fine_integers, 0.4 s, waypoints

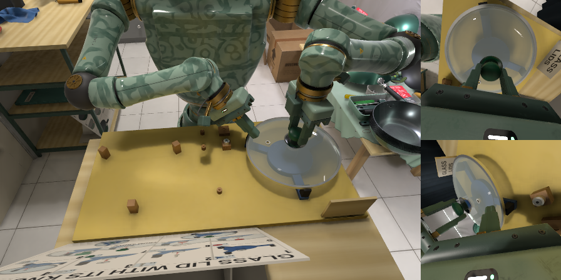R 408 149 87, 21 68 -70, -20 -67 -71, 0. L 439 250 121, 0 0 -100, 95 30 0, 40. Base. Camera 885 70 573, -67 -5 -74, -6 100 -2
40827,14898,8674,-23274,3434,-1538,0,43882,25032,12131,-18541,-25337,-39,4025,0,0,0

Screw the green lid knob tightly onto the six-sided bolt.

41041,14809,8138,-23341,3509,-1513,44,44053,25148,12178,-18544,-25330,-31,5745,41,-58,0
